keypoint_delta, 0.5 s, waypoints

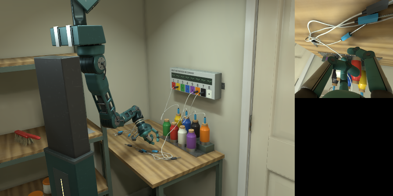R 16 684 1498, 55 83 11, 1 -14 99, 29, tips 0 29 106, 17 10 152, -17 10 152. Base. Camera 755, -1 25 97, 100 5 0

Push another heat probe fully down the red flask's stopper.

R500504503486510497542475477t500500501i500500500m500500500 B500500500
